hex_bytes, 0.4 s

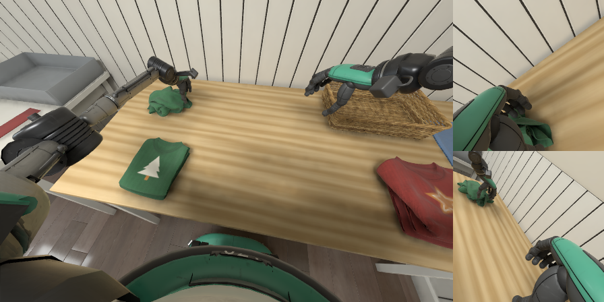R 258 279 365, -12 96 23, -44 -26 86, 61, tips 15 9 124, 21 85 125, 4 85 125, -13 86 121, -27 87 110. L -195 432 628, 0 100 10, -9 10 -99, 60, tips 15 -9 124, 22 -84 125, 4 -84 125, -13 -85 122, -28 -87 109. Base. Head 9 49. Camera 499, -1 82 57, 100 2 0

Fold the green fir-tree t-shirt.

8008008008008008005C38008008008008008008008008008008008008008008007F08369228008008005E7800800800800800800800800800800800800800800800800800800800800
